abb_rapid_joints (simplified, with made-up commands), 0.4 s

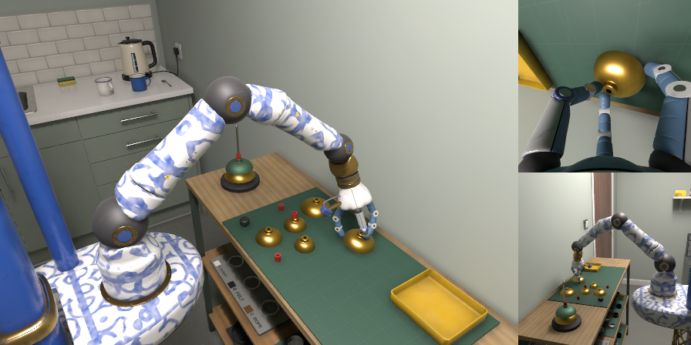R joints 10 43 -3 85 -26 43 -45, 618 -200 47, 14 -36 -92, 64 74 -19, 47, tips 0 -13 146, 61 34 146, -10 6 146. Torso joints 517. Base. Camera -52 -680 706, 49 71 -51, 81 -58 -3
MoveAbsJ [9.9,43.1,-2.8,84.6,-25.8,42.6,-45.0], v10, fine, tool0;
g_MoveTo 46.9;
Set_thumb [0.0,-13.1,146.2];
Set_index [61.0,34.1,146.3];
Set_middle [-9.8,5.8,145.7];
Set_torso [517.2];
Set_base [0.0,0.0,0.0];

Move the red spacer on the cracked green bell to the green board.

MoveAbsJ [10.1,42.5,-2.6,84.6,-25.6,43.3,-45.4], v20, fine, tool0;
g_MoveTo 68.8;
Set_thumb [0.0,-30.4,146.9];
Set_index [62.9,36.1,146.7];
Set_middle [-24.3,13.9,146.7];
Set_base [0.1,0.1,0.0];
